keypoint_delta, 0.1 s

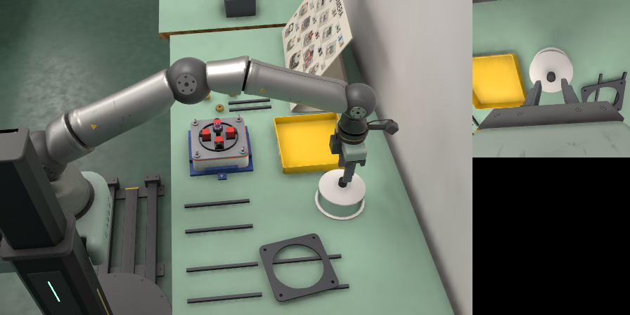R 238 990 859, 0 100 0, 10 0 -100, 40. Base. Camera 1912, -2 74 68, 100 3 0

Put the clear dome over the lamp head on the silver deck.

R500501501500500499500500499 B500500500
